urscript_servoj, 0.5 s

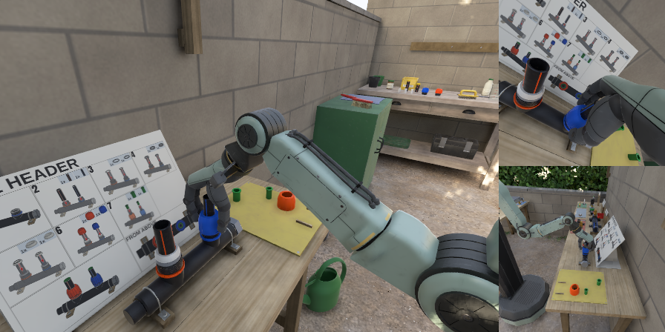R joints -5 19 99 0 -81 -1, 683 77 111, -1 -1 -100, 99 11 -1, 54, tips 20 19 149, 31 92 150, 8 92 150, -13 49 75. Torso joints 730. Base. Camera 287 359 475, 63 -65 -43, -71 -70 2
servoj([-0.0927, 0.3281, 1.7290, 0.0072, -1.4188, -0.0233])
rq_move(136)
set_thumb([0.020, 0.019, 0.149])
set_index([0.031, 0.092, 0.150])
set_middle([0.008, 0.092, 0.150])
set_ring([-0.013, 0.049, 0.075])
set_torso([0.730])
set_base([0.000, 0.000, 0.0000])

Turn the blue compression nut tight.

servoj([0.0520, 0.4466, 1.5391, 0.4877, -1.5501, -0.7945])
rq_move(137)
set_thumb([0.019, 0.020, 0.149])
set_index([0.031, 0.093, 0.150])
set_ring([-0.013, 0.048, 0.080])
set_base([0.000, 0.000, 0.0001])
